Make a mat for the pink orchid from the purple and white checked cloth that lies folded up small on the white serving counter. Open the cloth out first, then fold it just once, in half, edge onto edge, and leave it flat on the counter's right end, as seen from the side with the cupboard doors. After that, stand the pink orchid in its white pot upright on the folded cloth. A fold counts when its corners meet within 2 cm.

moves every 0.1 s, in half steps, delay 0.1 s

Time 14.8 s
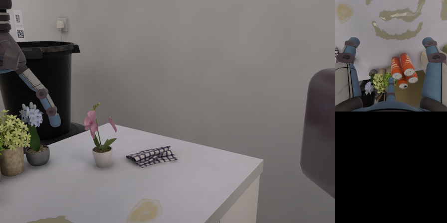C516 R431544385500600500402500481142t500418647i571541647m429541647e453483373

hold
R516500516498510501500t500506500i495497500m505497500
R538500544498524501500t500512500i490494500m510494500
R560500569496536499500t500511500i490494500m510494500
R569500581496540499500t500509499i491495499m509495499
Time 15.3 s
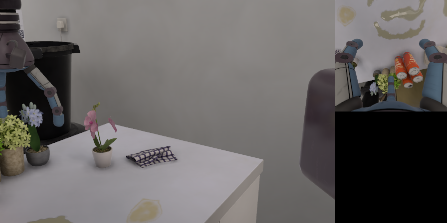C516 R436544391500600499400500492127t500429647i562535647m438535647e457483379

R571500580494540500500t500506500i491495500m509495500
R568500579496542499500t500505500i490495500m510495500
R570500578496542499500t500506500i490494500m510494500
R570500578496542499500t500507500i490494500m510494500
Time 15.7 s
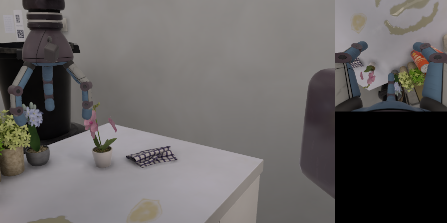C516 R448544405499600495402500518104t500436647i550529647m450529647e469483392

R570500578496542499500t500508500i490494500m510494500
R568500579496542499500t500508500i490494500m510494500
R568500579496542499500t500508500i496498500m504498500
R569500581496540499500t500508500i496498500m504497500
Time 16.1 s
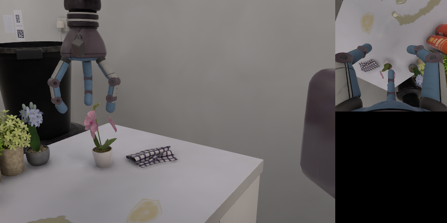C516 R461544419498600493410501543081t500446647i540523647m460523647e480483406

R571498580496540499500t500508500i497498500m503498500
R571498580496540499500t500501500i499499500m501499500
R570498578494542500500t500510499i486492497m514492497
R568500579494542500500t500503500i499499500m501500500
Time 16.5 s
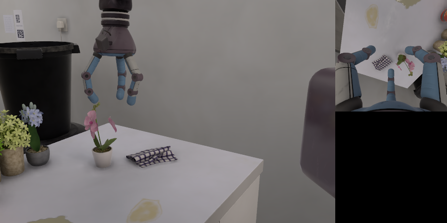C516 R473544433495599490424503565070t500453647i536521646m464520646e492483420

R568500579495542497500t500503500i498499500m502499500
R570500578495542497500t500501500i505503501m495503501
R570498578496542499500t500501500m497502500
R570498578496540499500
